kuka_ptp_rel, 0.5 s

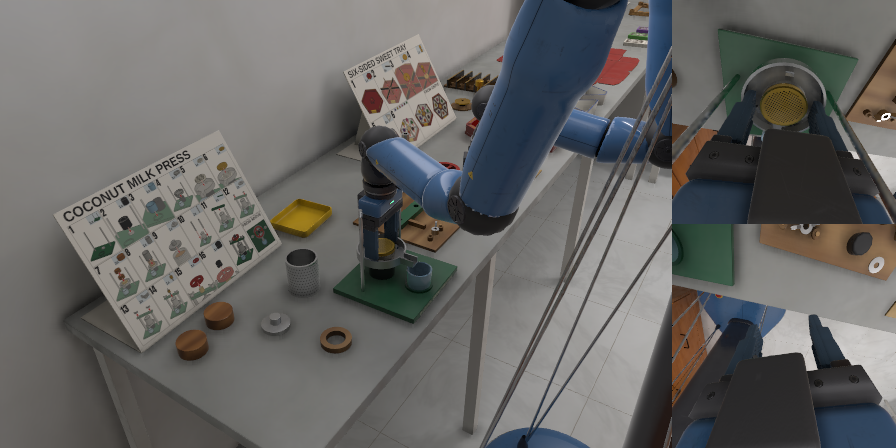R joints -4 -17 116 0 -99 -20, 330 -201 127, 0 0 -100, 40 -91 0, 61. L joints -30 14 75 0 -90 31, 462 -4 89, 0 0 -100, 3 -100 0, 68. Torso joints 831. Base. Camera -89 854 788, 52 -67 -54, -81 -59 -6

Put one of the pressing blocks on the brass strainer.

R: PTP_REL {A1 0.02, A2 0.04, A3 -0.05, A4 0.01, A5 0.01, A6 -0.02}
L: PTP_REL {A1 0.67, A2 1.37, A3 0.19, A4 0.27, A5 -2.34, A6 -1.92}
L: GRIP(78.2)
